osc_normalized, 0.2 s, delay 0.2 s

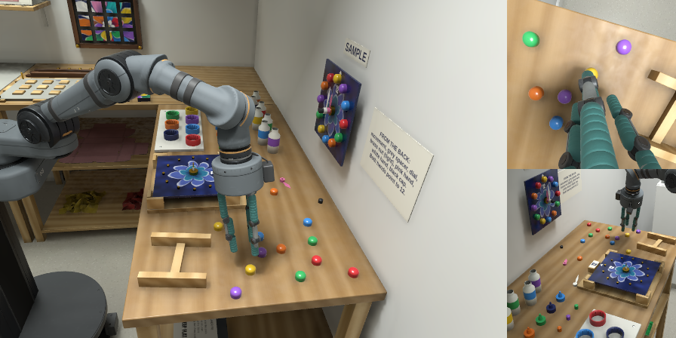R 664 -334 53, 13 -20 -97, -54 -84 10, 42. Camera 551 -884 591, 18 83 -52, 98 -17 6

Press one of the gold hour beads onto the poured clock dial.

[0.009, -0.029, -0.049, -0.002, 0.000, 0.018, 0.34]
